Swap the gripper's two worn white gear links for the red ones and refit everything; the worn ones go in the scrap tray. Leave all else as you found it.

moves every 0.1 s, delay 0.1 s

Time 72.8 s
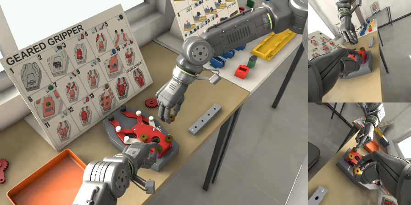C546 R516653380501600501420502439016t513526604i520554605m505553604r492536547l482535543e601586412 L499660345530594515480522404000t527435579i524408602m504467553r492468549l481468546e468621243

R515511505500543501500e528514502
R513512505500543501500
R509515504500543501500
R506517502500544501500
R503518501500545501500
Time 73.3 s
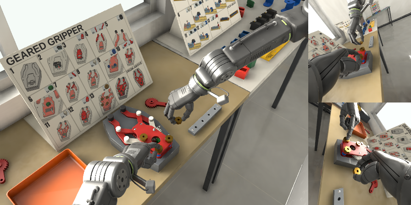C546 R521660382501600500400501501016t513526604i520554605m505553604r492536547l482535543e609591413 L499660345530594515480522404000t527435579i524408602m504467553r492468549l481468546e468621243

R500519501501545501500
R499520500501545501500t503510497i498493498m500498500
R499520500501544501500e463515500
R500520499501539501500e462509499
R500520500501531501500e466507498
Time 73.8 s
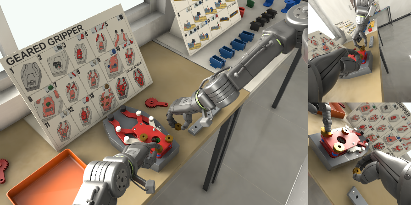C546 R521667383500600500415500553016t514526604i519555605m505553605r492536547l482535543e598598413 L499660345530594515480522404000t527435579i524408602m504467553r492468549l481468546e468621243

R500519500501520500500
R500517500
R501511500t500506499i499495499m500499500
R501506500
hold
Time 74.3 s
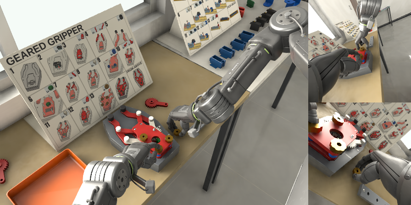C546 R521673383500600501426500567016t514525604i519555605m505554605r492536547l482535543e592600413 L499660345530594515480522404000t527435579i524408602m504467553r492468549l481468546e468621243

Rt500506498
hold
hold
hold
hold
R500500499
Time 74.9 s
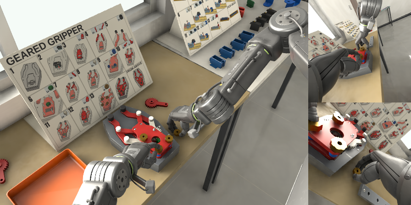C546 R521673383500600501425500567016t514525604i519555605m505554605r492536547l482535543e592600413 L499660345530594515480522404000t527435579i524408602m504467553r492468549l481468546e468621243

hold
hold
hold
Rt499505499i500496499 L501495499
Rt500502500i500499500m500499500 L499489501
Rt500499500i500501500m500501500 L491487507499504501500
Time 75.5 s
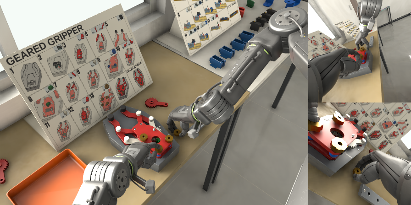C546 R521673383500600501425500567017t513525604i519555605m505554605r492536547l482535543e592600412 L499660345530594515480521404000t527435579i523409602m504467553r492468549l481468546e468620243

R500499499t501499500i500502500m500502500 L482488515499508500500
R500494499t500498500i500502500m500503500 L474492523500513500500i501497499
R500488500500501500500t500498500i500503500m500503500 L471496526500515500500i502496498
R501479500500505500500t500498500 L474503524501513500500
R501471499500511500500t500498500i500501500m500503500r500500501l500499502e493480498 L480509518501510500500i501498499
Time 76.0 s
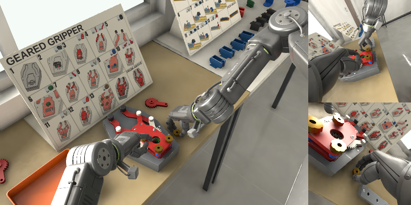C546 R520670383501600501426500568023t513522604i519559605m505557605r492536547l482535543e592599413 L490657352532594509465521408000t527435579i524409602m504467553r492468549l481468546e468621254

R500463497500518500500t500498500m500502500r500497503l500498503e482467494 L488513511501506500500
R498460494500523500500r500498505l500498504e471447488 L494513504
R495463488500525500500r500499503l500500503e459436478
R492468482501524500500t499499500r500500502l500500503e452434469 L499505499500500501500
R490474477501523500500r500499502e449440462
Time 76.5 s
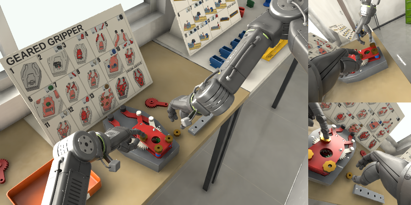C546 R519656379500600500448500585026t513520604i519559605m505559605r492534552l481533548e581580407 L487661355533594509461522411000t527435579i525406601m504467553r492468549l481468546e469624258

R488479474501523499500r500500502e449449457
R486486469501525499500r500500502l501500501e447458452
R485491466500525500500e448468449 Li498502501
R487498470500521500500r500500502e456480456
R490502478500515500500l500500501e468489467 Li497503502
